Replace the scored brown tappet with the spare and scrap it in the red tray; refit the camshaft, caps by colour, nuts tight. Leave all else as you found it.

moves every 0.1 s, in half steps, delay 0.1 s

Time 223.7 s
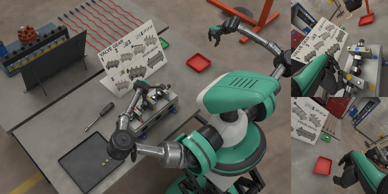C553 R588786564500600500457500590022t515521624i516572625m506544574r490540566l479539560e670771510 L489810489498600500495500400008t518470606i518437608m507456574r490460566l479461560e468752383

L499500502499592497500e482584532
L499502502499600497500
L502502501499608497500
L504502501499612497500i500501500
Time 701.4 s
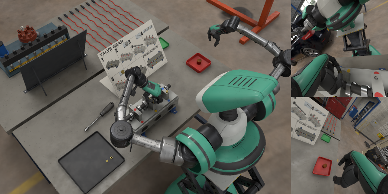C553 R588786566500600500457500590023t515521625i515573625m506544574r490540566l479539559e670772511 L502811477500600501405500530000t518465607i519444609m506455563r489457556l478458550e466768404

L501500498t500502500i500498500
L498500499499474502500t500502499i500497499e494496483
L498500499499422502500t500504499i500496499
L496500500499394502500t499505501i499494499m500501505r500502504l501502503e475498412
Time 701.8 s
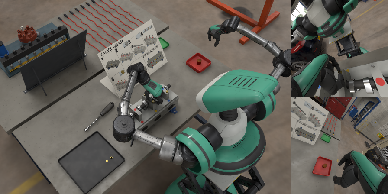C553 R588787566500600500457500590023t515521625i515573625m506544574r490540566l479539559e670772511 L502811477500600500404500529005t518469606i518441608m506455563r489457556l478458550e467768407

L496500500500386500500t499502500m500501506r500501504l500501503
L496500499500386500500t500499500m500500506r500502507l501502506e487490397
L496498499502386501500m500500506r500500504l500501503
L498498499502388501500m500500505r500500503l501502503
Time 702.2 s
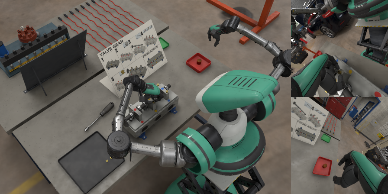C553 R588786565500600500457500590023t515521625i515573625m506544574r490540566l479539559e670772511 L501811477499600499414499449009t518470607i518436608m506456570r490459562l478460556e464766386

L499498497503392499500t500499500i500501500m500501503r500500502l501501503e505480423
L499498497503396499500m500500502r500500502
L501498498502402501500r500500502
L501500498502406501500
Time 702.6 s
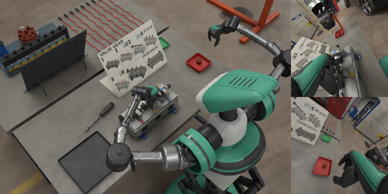C553 R588786565500600500457500590023t515521625i515573625m506544574r490540566l479539559e670772511 L500811477500600499473499404007t518469607i518437608m506457574r490459565l479461559e465762374

L500498500502406501500r500501501e505470508
L501498498500404500500l500500501
L501500498499398502500
L501500498499392504500e512450588
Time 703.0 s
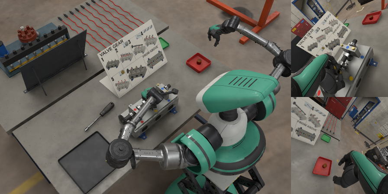C553 R588786565500600500457500590023t515521625i515573625m506544574r490540566l479539559e670772511 L500811476501600499543499410007t518469607i518437608m506457574r490460566l479461560e466756380

L503498499500388504500
L503498499500386504500e530452614
L503500499499386502500
L503500499499386502500t500499500i500501500e548462606
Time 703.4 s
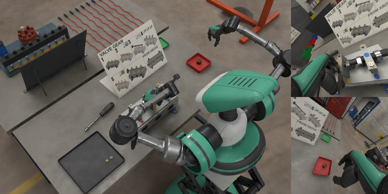C553 R588786566500600500457500590023t515521625i515573625m506544574r490540566l479539559e670772511 L501811476501600501596499471007t518469607i518437608m506456574r490460566l479461560e472747403

L505500498497388501500t500495500i501505500e569436590
L505498498497386501500e585422575
L503498499499386502500i501505501e579444564
L502498501499388502500t500503500e561470553
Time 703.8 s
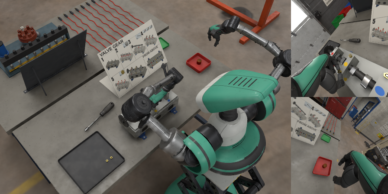C553 R588787565500600500457500590023t515521625i515573625m506544574r490540566l479539559e670772511 L502811476500600501585499552001t518465607i519442608m506456574r490460566l479461560e487734418

L501498503498420499500t500501498i500502498l500499499
L499500502500466500500t500497497i500504497m500500497r500500497l501499498
Lt501493496i501507495l501500497
L503498499t501496498i501504497m500500497r500500497l501500497
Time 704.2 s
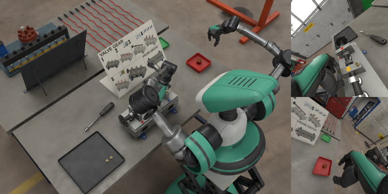C553 R587786565500600500457500590023t515521625i515573625m506544574r490540566l479539559e670772511 L502811476500600501562500579000t517465605i519443607m506456572r490460564l479461558e491733423

Lt500498500i500503499m500500497r500500497
Lm500500497r500500497l500500498
L500498500500514500500t500497499i501504498m500500497r500500497l500500498
L498498499500556500500i501505498m500500497r500499497l500499498
